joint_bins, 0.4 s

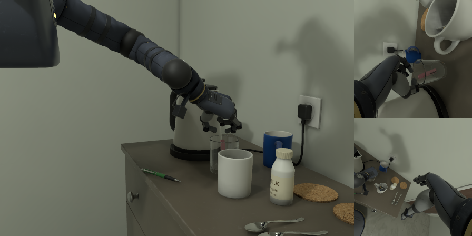R joints 6 135 32 129 -63 61 -124, 385 -215 1461, 0 0 -100, 100 0 0, 96, tips 15 -12 123, 21 106 124, 4 106 125, -13 107 122, -28 104 102. L joints 67 17 -100 99 15 -85 51, 545 35 1057, 31 51 -80, -85 52 0, 10, tips 17 -29 106, 18 -64 108, 7 -44 74, -10 -41 66, -21 -39 59. Torso joints 925. Camera 107 -774 1277, 35 92 -19, 93 -35 0

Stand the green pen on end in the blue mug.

128 128 128 128 128 128 128 255 128 128 128 128 128 128 128 128 128 128 128 128 128 128 128 116 135 149 143 143 107 166 28 128 128 128 128 128 128 128 128 128 128 128 128 128 128 128 128
